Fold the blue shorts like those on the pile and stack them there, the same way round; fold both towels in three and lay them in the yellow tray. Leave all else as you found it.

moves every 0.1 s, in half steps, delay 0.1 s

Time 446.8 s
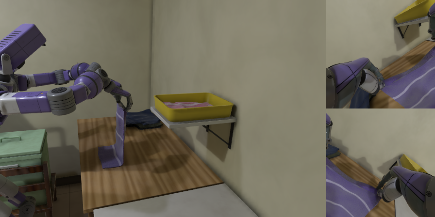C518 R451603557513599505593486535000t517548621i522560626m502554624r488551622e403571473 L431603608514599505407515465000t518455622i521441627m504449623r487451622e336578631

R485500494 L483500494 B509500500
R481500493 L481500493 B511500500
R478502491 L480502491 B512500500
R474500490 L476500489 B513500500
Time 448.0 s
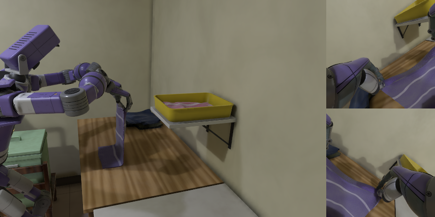C518 R450604557513599505593486535000t517548621i522560626m502554624r487551622e417570470 L431604608513599505407514465000t518455622i521441627m504449623r487451622e343579642

R470500488 L470500486 B516500500
R470500488 L470500488 B515500500
R472500490 L472500490 B514500500
R474500490 L474500490 B514500499
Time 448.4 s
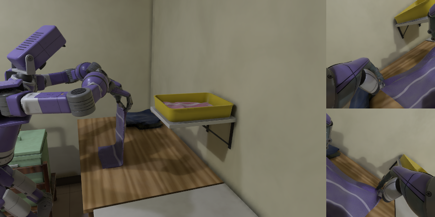C518 R450603557513599505593486535000t517548621i522560626m502554624r488551622e423570470 L431603608513599505407514465000t518455622i521441627m504449623r487451622e346579646

R476500491 L478500491 B513500499
R479500493 L481500493 B511500500
R483500492 L481500493 B509500500
R485498494 L483500494 B508500500
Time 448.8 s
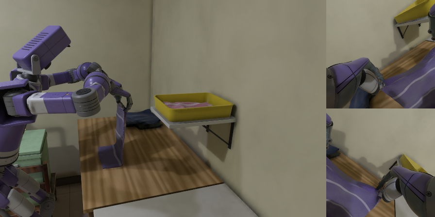C518 R451603557513599505593486535000t517548621i522560626m502554624r488551622e428570470 L431603608513599505407514465000t518455622i521441627m504449623r487451622e350579649

R487498494 L487500496 B507500500
R491500497 L493500497 B505500500
R496502499 L496500499
hold
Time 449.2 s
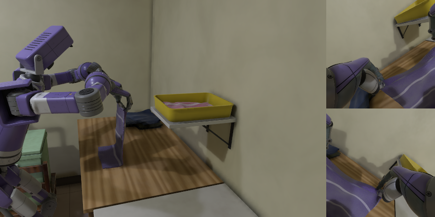C518 R451603557513599505593486535000t517548621i522560626m502554624r488551622e430570470 L431603608513599505407514465000t518455622i521441627m504449623r487451622e351579651

hold
hold
hold
hold
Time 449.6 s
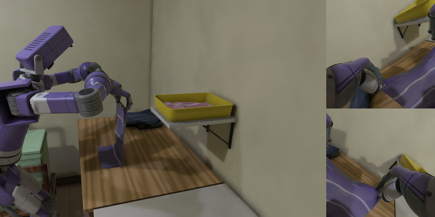C518 R450603557513599505593486535000t517548621i522560626m502554624r487551622e430570470 L431603608513599505407514465000t518455622i521441627m504449623r487451622e351579651

hold
hold
hold
hold
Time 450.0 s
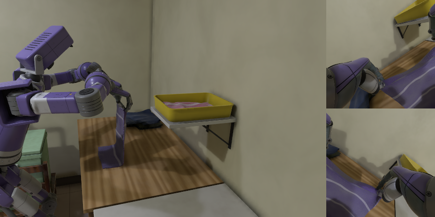C518 R450603557513599505593486535000t517548621i522560626m502554624r488551622e430570470 L431603608513599505407514465000t518455622i521441627m504449623r487451622e351579651

hold
hold
hold
hold
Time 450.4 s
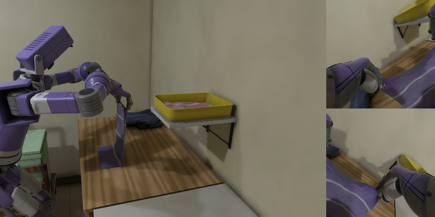C518 R450603557513599505593486535000t517548621i522560626m502554624r487551622e430570471 L431603608513599505407514465000t518455622i521441627m504449623r487451622e351579651

hold
hold
hold
hold
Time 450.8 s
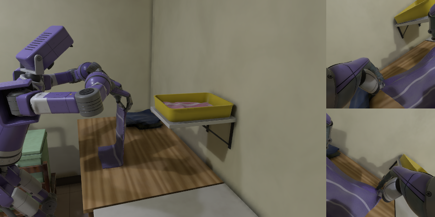C518 R450603557513599505593486535000t517548621i522560626m502554624r488551622e430570471 L431603608513599505407514465000t518455622i521441627m504449623r487451622e351579651

hold
hold
hold
hold
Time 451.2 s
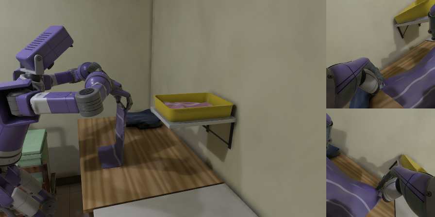C518 R450603557513599505593486535000t517548621i522560626m502554624r487551622e430570471 L431603608513599505407514465000t518455622i521441627m504449623r487451622e351579651

hold
hold
hold
hold
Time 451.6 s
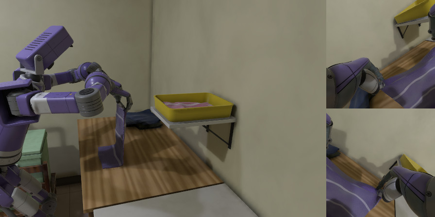C518 R450603557513599505593486535000t517548621i522560626m502554624r487551622e430570471 L431603608513599505407514465000t518455622i521441627m504449623r487451622e351579651

hold
hold
R507508503 L507508503
R513516504502500498500 L513516506502500498500
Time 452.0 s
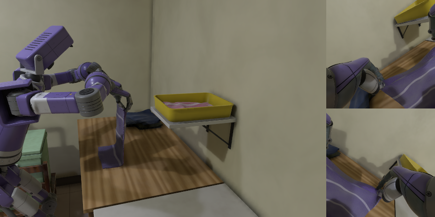C518 R451603557513599505593486535000t517548621i522560626m502554624r488551622e430570471 L431603608513599505407514465000t518455622i521441627m504449623r487451622e351579651

R521524507501500496500 L521524507501500496500
R526528508501500494500 L526526508501500494500
R530532512503500493500 L530532510503500493500
R532534511503500493500 L530534512503500493500
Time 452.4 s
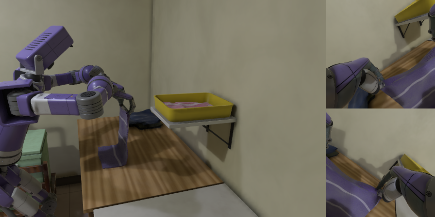C518 R455609558516598506592483535000t517548621i522560626m502554624r487551622e431573471 L436608610516599506408517465000t518455622i521441627m504449623r487451622e352581650

R532536511503500493500 L532538511503500493500
R532536511503500493500 L532536513503500491500
R532536511503500493500 L532536511503500493500
R534536511503500493500 L532536511501498494500
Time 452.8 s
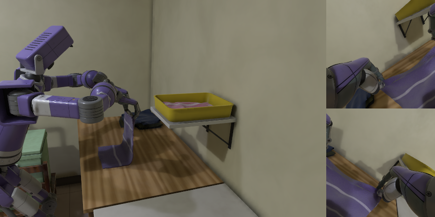C518 R462616561520598508591478534000t517548621i522560626m502554624r487551622e431578472 L443616613521598508409522466000t518455622i521441627m504449623r487451622e353586649

R532536511503498493500e501514506 L532536511501498494500
R534536509503500493500 L534536511503500491500
R534534509503500491500 L532534511503500493500e509514493
R532534511 L532536511503500493500e509512493
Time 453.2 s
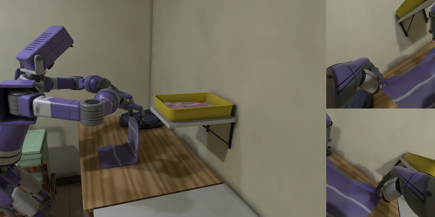C518 R469623563525596510590473534000t517548621i522560626m502554624r487551622e431581473 L450623615525596510410527466000t518454622i521441627m504449623r487451622e355590648

R534534511501500494500t505532479 L534534513501500494500
R534534511501500494500 L534536511501500496500
R534534509503500495500 L534532511501500496500
R536532509503500495500 L534532511503500493500
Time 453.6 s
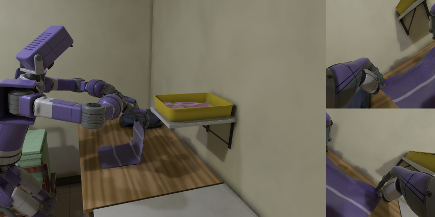C518 R477631565529595510589470534000t517548621i522560626m502554624r487551622e431586476 L457631617528595511411530466000t518454622i521441627m504449623r487451622e357593646

R536532509503500493500 L534534513503500493500
R534534511 L534536511501500494500
R534536509501500496500 L534534511501500494500
R533536507501500494500 L532536511503500493500
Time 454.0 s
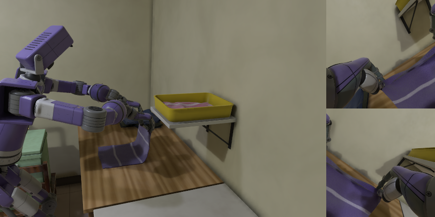C518 R484638567531594512588466533000t517548621i522560626m502554624r487551622e431590479 L464638620532594512412534466000t518454622i521441627m504449623r487451622e360598643

R531538505503500493500 L530538512
R529540506503500495500e498518516 L526542510501500496500
R527542506 L524540511e514514486
R521540503 L517540508
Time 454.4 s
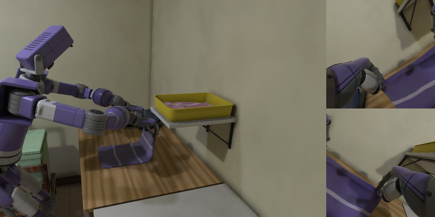C518 R491646569535593513587463533000t517548621i522560626m502554624r487551622e431595482 L471646622535593513413537467000t518454622i521441627m504449623r487451622e363602640

R499534494499500504500 L500532500499500504500
R478522485497500509500 L474524492497500509500
R465514481495500509500 L460514488496498511500
R457514480496500511500 L455512485496498511500
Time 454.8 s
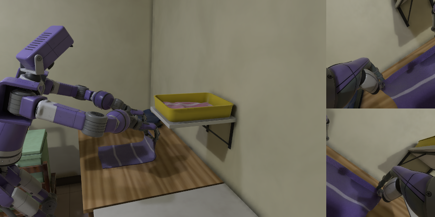C518 R489652567531594512588467534000t517548621i522560626m502554624r487551622e430598483 L469652621531594512412534467000t518454622i521441627m504449623r487451622e364604638

R459516480496500513500 L457514486496500511500
R459520482494500513500e500494484 L457520486496500513500
R461522482494500513500 L458522488496500515500
R463522483494500513500 L460524488494500515500e489494510
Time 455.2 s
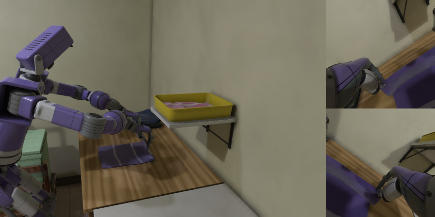C518 R480656564523597509590475535000t517548621i522560626m502554624r488551622e430598479 L460656618524597509410525465000t518455622i521441627m504449623r487451622e360605641

R463528483494500513500 L462528488494500515500
R465530483494502513500 L464530489496500513500
R467534483494502513500 L466534489496500513500
R471536484496500511500 L468536491496500511500
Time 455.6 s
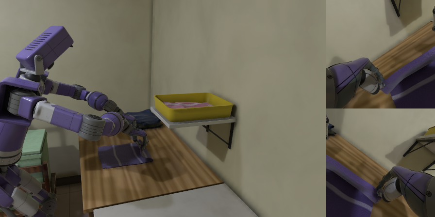C518 R472662560514599505592485535000t517548621i522560626m502554624r487551622e429599477 L452662615514599505408515465000t518455622i521441627m504449623r487451622e358605642

R474538486496500511500 L471538492496500511500
R472540486496500511500 L469540493496500511500
R470538486496500511500e498508498 L469538493498500510500
R474536486496500511500 L471536492498500510500
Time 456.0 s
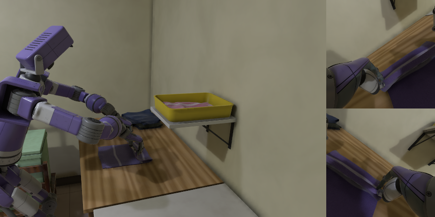C518 R465670558506600503593494536000t517548621i522560626m502554624r488551622e428602475 L444670612506600502407506465000t518455622i521441627m504449623r487451622e355608642

R486534490495500509500 L483534496498500510500
R497536496497500507500 L496534501
R508528501 L505526505499498504500e511502492
R510520500498500502500 L507520507
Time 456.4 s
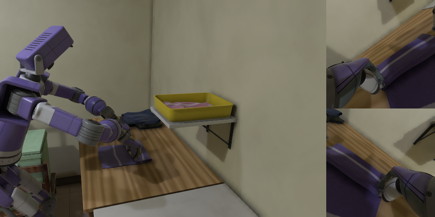C518 R463676557501600501593499536000t517548621i522560626m502554624r488551622e428604476 L442676611501600500406501465000t518455622i521441627m504449623r487451622e355610641

L507508507500500502500
hold
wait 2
R500500500500500500500 L500500500500500500500
hold
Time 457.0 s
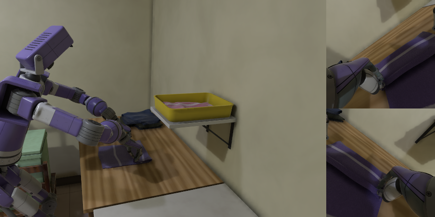C518 R463678557500600500593500536000t517548621i522560626m502554624r488551622e428605477 L443678612500600500406500465000t518455622i521441627m504449623r487451622e357610641

hold
hold
R500500500 L500500500
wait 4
R502502500t504529482i497473487m502490495 Lt503469481i498529486m500508496
R504502499t501514493i498483493m502496498r500504500 L501502504t500484493i499518493m500502499r500495500
Rt499494501i498495497m502503500r500508500 Lt498504501i500505498m500494502r500492500
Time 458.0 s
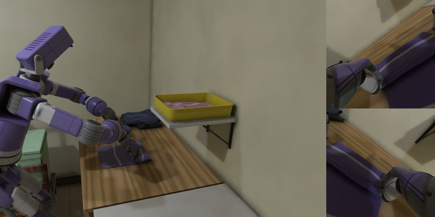C518 R463678557500600501593500536000t517548621i522560626m503554624r487551622e427605477 L443678611500600500406500465000t518455622i521441627m504449623r487451622e357610641

R502502500498502500500t498486503i498500499m501505501r500509500 L501502504t497511503i499500499m500492502r500492500
Rt497484504i498499499m501505501 Lt496513502i499500498m500492501r500493500
R500500500500500500500t496485503i499498499m500505501 Lt496511502
Rt498494501i500499500m500502500 Lt498505501m500499500
